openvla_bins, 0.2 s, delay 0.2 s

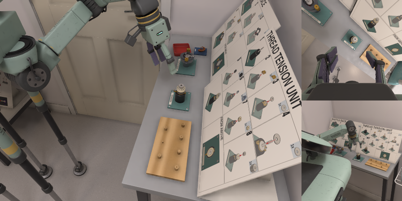R 46 -115 641, 33 69 65, 42 51 -75, 81. Camera 529, -2 -71 -70

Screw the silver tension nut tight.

116 123 124 127 139 116 254
